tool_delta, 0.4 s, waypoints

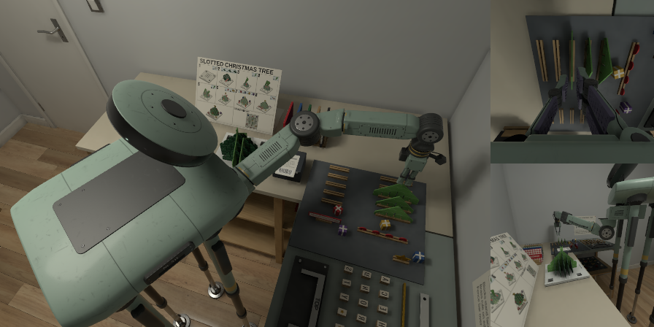R 485 951 670, 0 100 0, -34 0 -94, 14. Base. Camera 1097, -7 77 63, 100 9 0

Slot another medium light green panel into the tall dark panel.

R500499525500500500501 B500500500
